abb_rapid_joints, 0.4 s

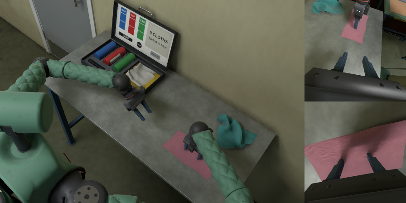R joints 82 63 -98 119 79 -78 58, 650 -323 14, 0 0 -100, -2 -100 0, 70. L joints 59 41 -67 125 78 -59 -9, 610 -42 127, 6 -70 -71, -100 -9 0, 46. Torso joints 667. Base. Camera -34 -569 1317, 49 37 -79, 64 -77 3
T_ROB_R: MoveAbsJ [82.1,63.4,-98.1,118.6,79.2,-78.2,57.8], vmax, fine, tool0;
T_ROB_R: g_MoveTo 70.2;
T_ROB_L: MoveAbsJ [59.4,41.3,-67.3,125.4,77.8,-59.1,-8.9], vmax, fine, tool0;
T_ROB_L: g_MoveTo 46.3;
Set_torso [666.8];
Set_base [0.0,0.0,0.0];

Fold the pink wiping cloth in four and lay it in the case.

T_ROB_R: MoveAbsJ [82.8,63.4,-99.0,118.5,79.4,-77.7,57.7], vmax, fine, tool0;
T_ROB_R: g_MoveTo 63.3;
T_ROB_L: MoveAbsJ [59.4,41.3,-67.3,125.4,77.8,-59.2,-8.8], vmax, fine, tool0;
